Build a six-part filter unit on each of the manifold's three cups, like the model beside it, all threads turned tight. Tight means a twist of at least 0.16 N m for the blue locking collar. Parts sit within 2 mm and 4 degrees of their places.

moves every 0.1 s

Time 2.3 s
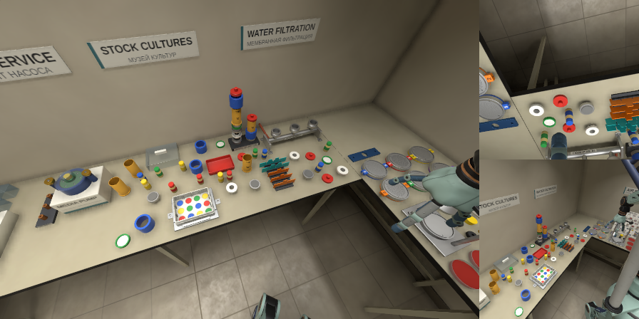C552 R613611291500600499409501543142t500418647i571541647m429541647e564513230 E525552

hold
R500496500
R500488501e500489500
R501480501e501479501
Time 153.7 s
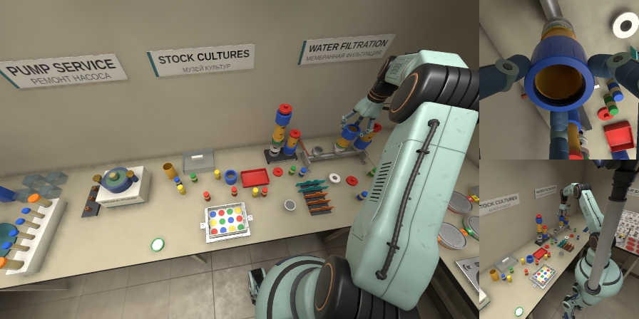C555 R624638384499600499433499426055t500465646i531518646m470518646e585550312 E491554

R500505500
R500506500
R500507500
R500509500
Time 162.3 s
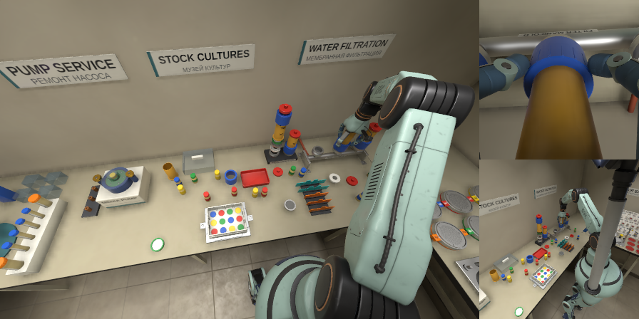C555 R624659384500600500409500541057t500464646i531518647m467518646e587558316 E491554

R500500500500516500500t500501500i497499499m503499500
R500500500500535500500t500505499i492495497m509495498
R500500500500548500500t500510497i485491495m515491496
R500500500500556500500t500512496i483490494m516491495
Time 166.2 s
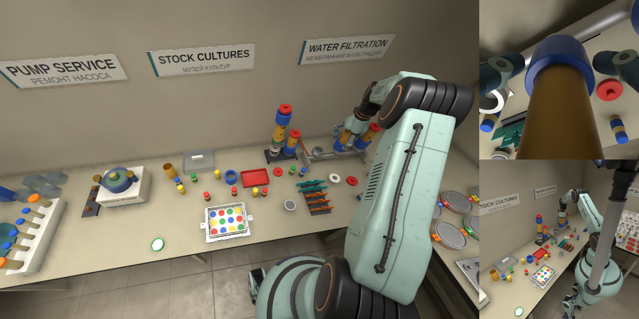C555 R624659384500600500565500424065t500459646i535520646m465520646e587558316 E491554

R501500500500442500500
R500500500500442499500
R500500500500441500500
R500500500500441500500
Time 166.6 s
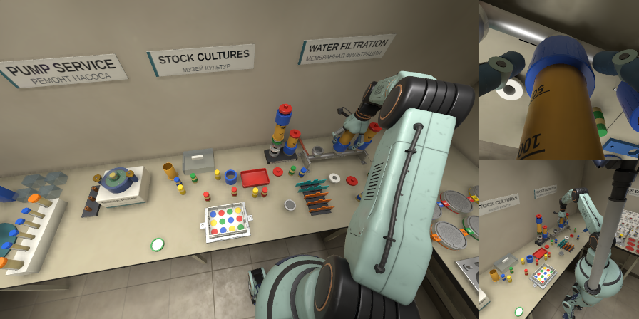C555 R624659384500600500599500512065t500459646i535520646m465520646e587558316 E491554

R500501500501441500500
R500500500501441500500
R500499500500442499500
R500500500500441499500
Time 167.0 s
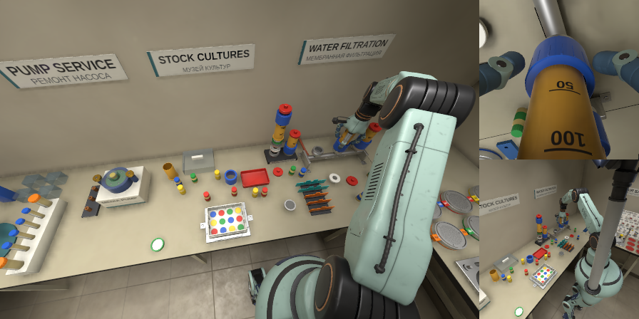C555 R624659384500600500553500584065t500459646i535520646m465520646e587558316 E491554

R500500500500442500500
R500500500500441500500
R500500500500441500500
R500500500500442499500
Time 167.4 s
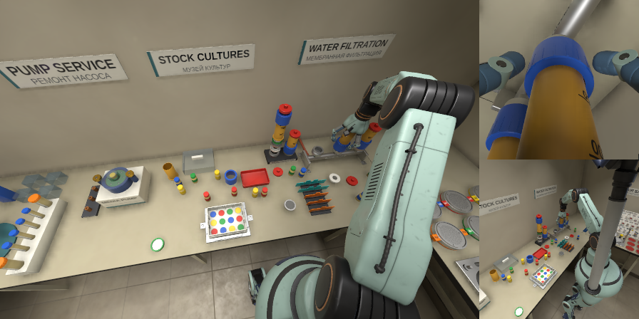C555 R624659384500600500470500595065t500459646i535520646m465520646e587558316 E491554

R500500500501442499500t500504500i496498500m504498500
R500500500500447500500
R500500500500456500500t500504500i496498500
R500500500500475500500t500504500i496498500m500501500
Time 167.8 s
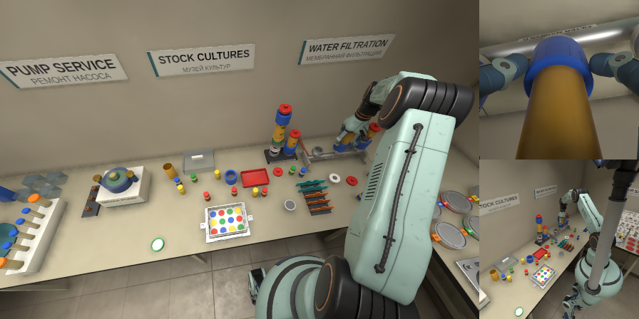C555 R624659384500600500415500553059t500462646i532518646m467518646e587558316 E491554

R500500499500494500500t500499500i496498500
R500500500500516500500t500500501i499500500m500501500
R500500500500535500500t500504499i495497499m507496499
R500500500500548500500t500510498i489494496m513492497
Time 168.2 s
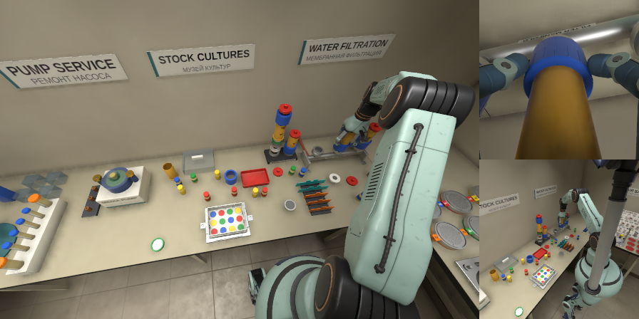C555 R624659384500600500422500562057t500463647i531517647m468520646e587558316 E491554

R500500500500555500500t500513496i484491494m516490495
R500500500500558501500
R500500500500559501500
R501500500499559501500t500510497m515490495
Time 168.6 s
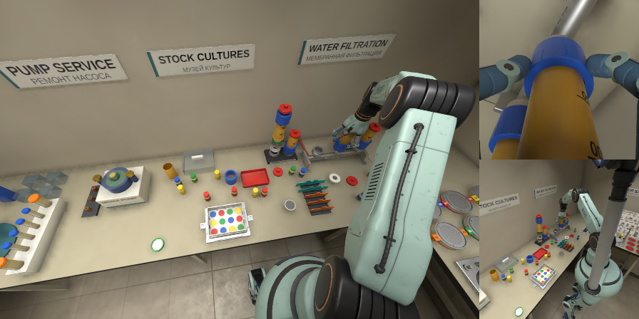C555 R624659384500600500495500600054t500466646i530516646m469519646e587558316 E491554

R501500500499559500500i484493495
R500500499500559500500
R500500499500559501500
R500500499500559501500
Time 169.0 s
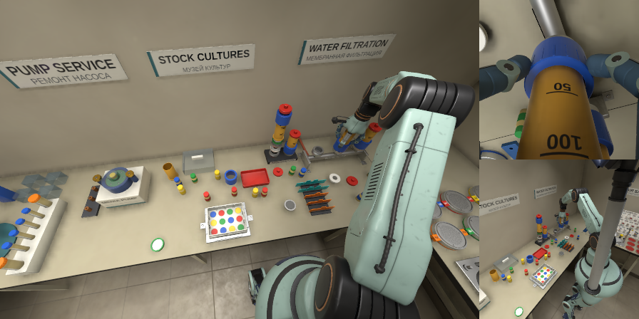C555 R624659384500600500566500575054t500465646i530516646m469519646e587558316 E491554

R500500499499559501500
R500500499499559501500
R500500499500559500500
R500500498500560500500
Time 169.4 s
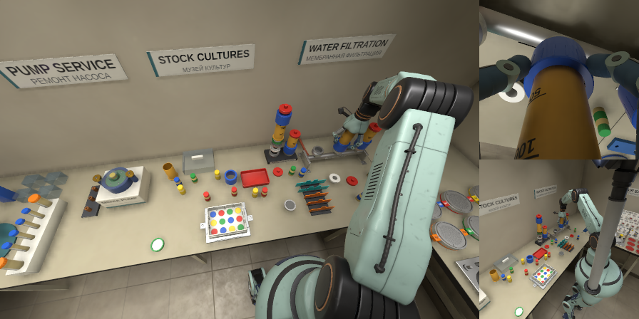C555 R624659385500600500600500497054t500465646i530516646m470519646e587558316 E491554

R500500498500559501500
R500500499500559501500
R499499499500559501500
R499499499500558501500
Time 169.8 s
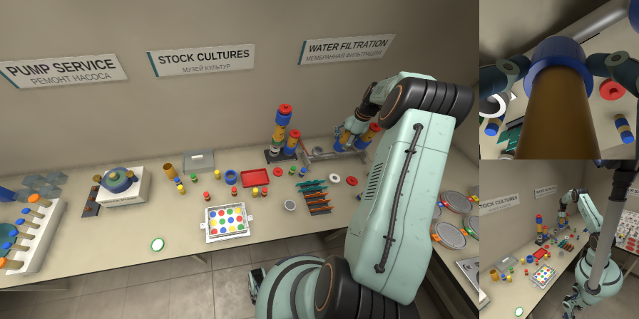C555 R624659384500600500561500421054t500465646i531516646m470518646e587558316 E491554

R499500499499557501500
R499500499499552500500i483495495
R499499499500543500500t500508498i487496496m510493497
R499499500500525500500t500503499i496499499m504498499
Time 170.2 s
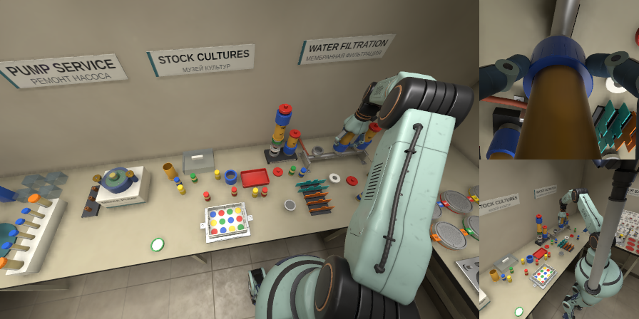C555 R624659384500600500479500402054t500464646i530516646m469518646e587558316 E491554

R499500500500509500500t500499500i501500500m499501500
Rt500497500i503502500m498502500
Rt500496500i503502500m497502500
hold
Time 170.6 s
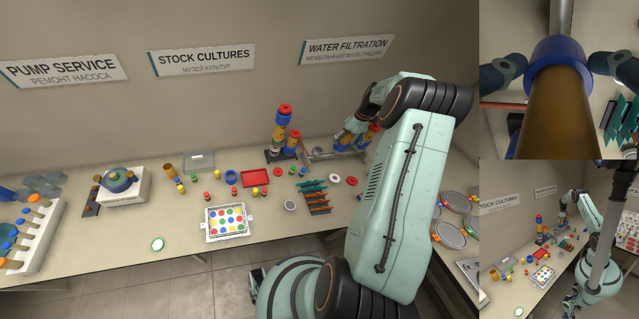C555 R624659384500600500471500404059t500462646i533517646m468519646e587558316 E491554

Rt500499500i502502500
Rm499500500
Ri501502500
Rt500499500m499500500
hold
Ri500501500
hold
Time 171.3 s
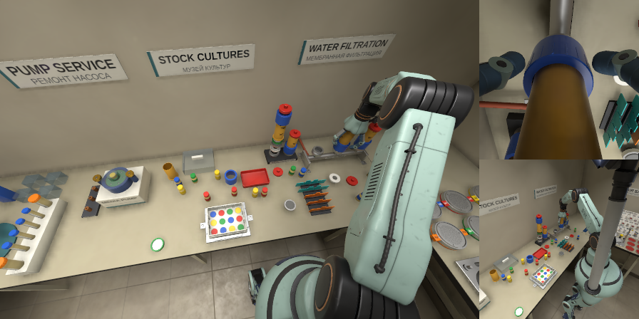C555 R624659384500600500471500404065t500459646i535520646m465520646e587558316 E491554

R500500500500497500500
R500500500500483500500
R500500500500465500500
R500500500500452500500
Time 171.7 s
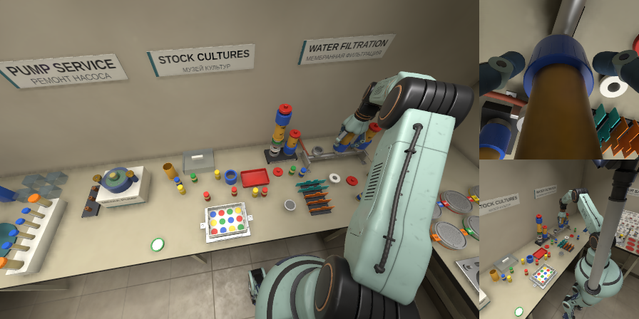C555 R624659384500600500497500400065t500459646i535520646m465520646e587558316 E491554

R500500500500445500500
R500500500501442500500
R500500500501440500500
R500499500500441500500
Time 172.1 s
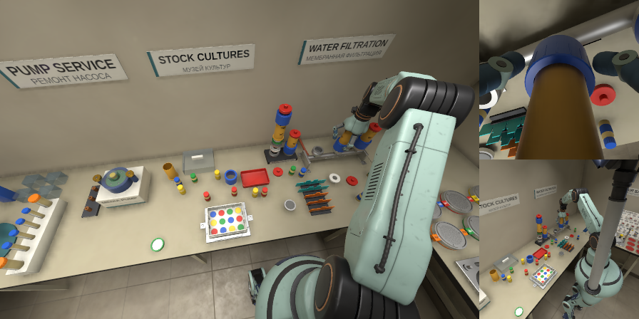C555 R624659384500600500580500440065t500459646i535520646m465520646e587558316 E491554

R500500500500441499500
R500500500500441500500
R500500500500441500500
R501500500501442500500
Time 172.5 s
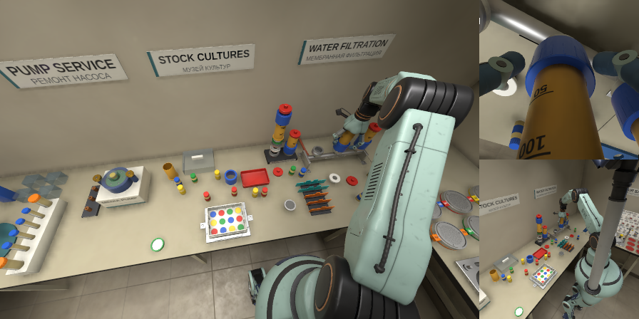C555 R624659384500600500597500524065t500459646i535520646m465520646e587558316 E491554

R500500500501441500500
R500500500500441499500
R500500500500442499500
R500500500500441500500
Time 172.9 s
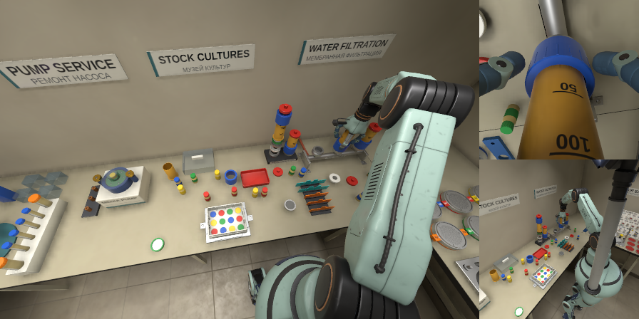C555 R624659384500600500544500590065t500459646i535520646m465520646e587558316 E491554

R500500500500441500500
R500500500500441500500
R500500500500442500500
R500500500500441499500
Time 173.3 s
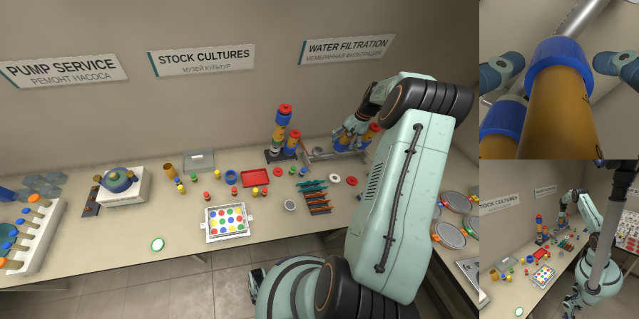C555 R624659384500600500458500591065t500459646i535520646m465520646e587558316 E491554

R500500500501442499500
R500500500501442500500
R500500500500442500500t500504500i496498500m504498500
R500500500500448499500
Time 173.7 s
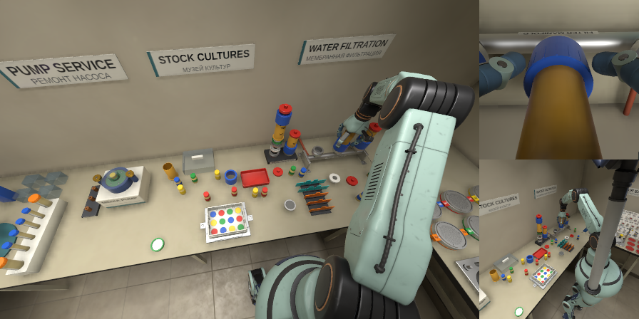C555 R624659384500600500407500537064t500460646i534520646m466520646e587558316 E491554

R500500500500457499500t500505500i496498500m504498500
R500500500500474500500t500504500i496498500m503498500
R500500500500493500500t500499500i496498500m499500500
R500500500500516500500t500503499i497497499m504498499
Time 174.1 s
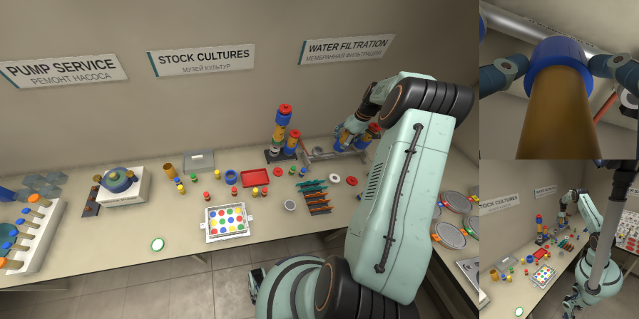C555 R624659384500600500400500498057t500463647i531518647m468519646e587558316 E491554

R500500500500535500500t500509498i489493497m512493497
R500500500500549500500t500517495i482490493m520488493
R500500500500556501500t500517495i479489492m520487492
R500500500500559501500
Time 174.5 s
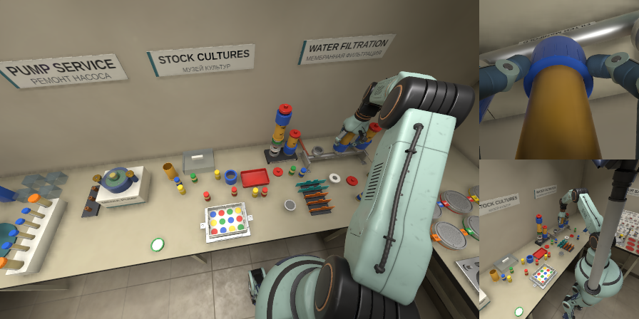C555 R624659384500600500426500568054t500465646i530517646m470519646e587558316 E491554

R500500500500559501500i480490492
R500500500499559500500
R500500500499559500500
R500500499500559501500
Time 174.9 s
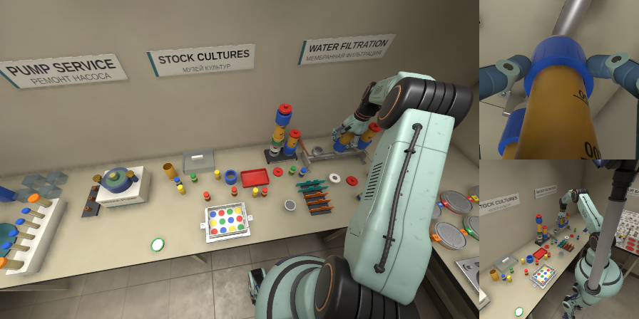C555 R624659384500600500505500600054t500465646i530517646m470519646e587558316 E491554

R500500499500559501500
R500500499500559501500
R500500499500559500500m519485492
R500500499500559500500
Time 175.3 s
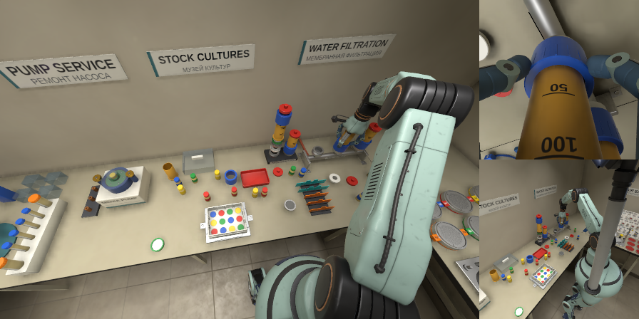C555 R624659384500600500581500559054t500465646i530517646m470519646e587558316 E491554

R500500499500559501500
R500500499500558501500
R500500499500559501500
R500499499500559501500i479490492m518485493
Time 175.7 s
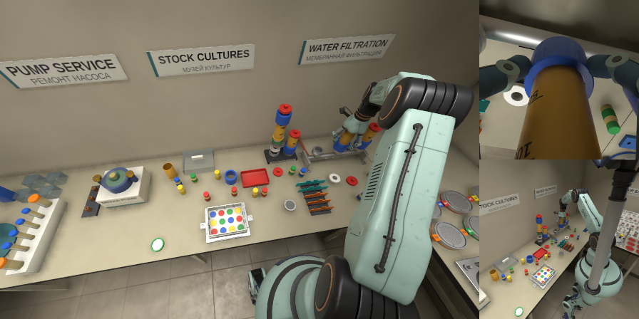C555 R624659385500600500597500476054t500465646i530517646m470518646e587558316 E491554

R500499499500560501500
R500500499499559500500
R499500499499557500500
R499500499500552500500
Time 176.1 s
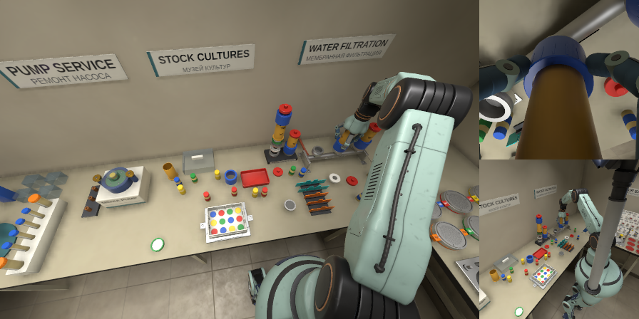C555 R624659384500600500545500411053t500465646i531515646m472519646e587558316 E491554

R499499499500544500500i477493492m516484493
R500499499500526500500i476496492m514482493
R500499500500511500500i472502492m510477493
Ri472505492m508474493
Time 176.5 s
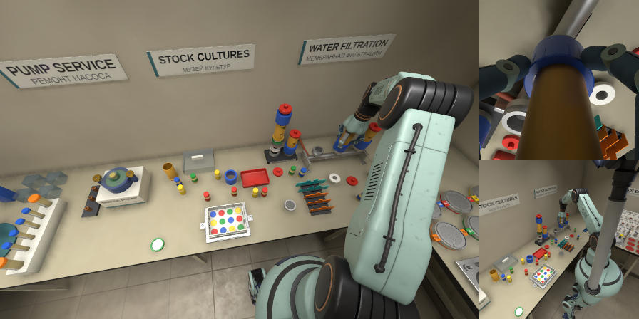C555 R624659384500600500517500401053t500465646i534509646m476524645e587558316 E491554

Ri471506492m508472493
Ri471507492m507471492
hold
Rt500508498i486499497m508488497
Rt500501500i500499500m501500500
